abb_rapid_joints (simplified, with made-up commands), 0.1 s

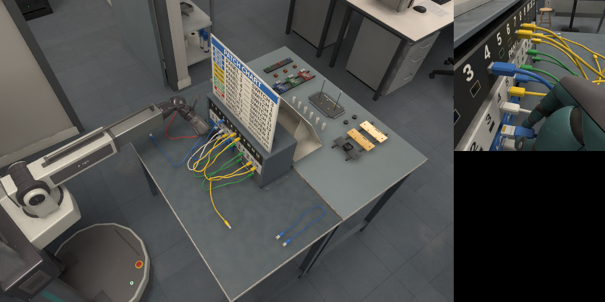R joints 7 88 213 -41 -68 126, 826 -221 135, 58 -12 -80, -34 -93 -11, 0, tips 15 35 123, 17 59 122, 7 33 70, -8 29 64, -17 31 56. Torso joints 704. Base. Camera 78 -990 1400, 44 40 -80, 67 -74 0
MoveAbsJ [7.4,88.0,212.9,-41.4,-68.4,125.9], v10, fine, tool0;
g_MoveTo 0.0;
Set_thumb [14.9,35.4,122.5];
Set_index [16.7,59.1,121.7];
Set_middle [6.8,32.7,69.8];
Set_ring [-7.9,28.6,63.9];
Set_little [-16.7,31.4,56.1];
Set_torso [703.8];
Set_base [0.0,0.0,0.0];

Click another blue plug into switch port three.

MoveAbsJ [7.5,87.8,214.7,-41.3,-67.5,126.7], v80, fine, tool0;
Set_thumb [17.3,53.1,116.3];
Set_index [18.7,44.7,116.9];
Set_middle [6.8,32.9,69.3];
Set_ring [-8.6,29.1,63.3];
Set_little [-16.4,31.4,57.3];
Set_base [0.1,0.1,0.0];
